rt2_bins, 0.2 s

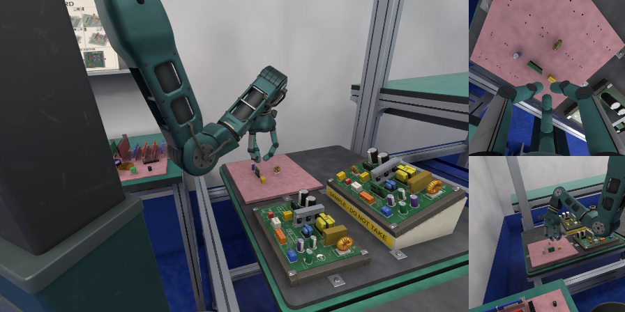R 409 -98 44, 0 -2 -100, -68 -73 1, 15, tips 0 -16 152, 13 8 152, -13 8 152. Base. Camera -208 -304 334, 83 40 -40, 41 -91 -6

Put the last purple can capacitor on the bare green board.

0 156 151 113 128 129 156 226 128 128 128 128 128 128 128 128 128 128 128 128
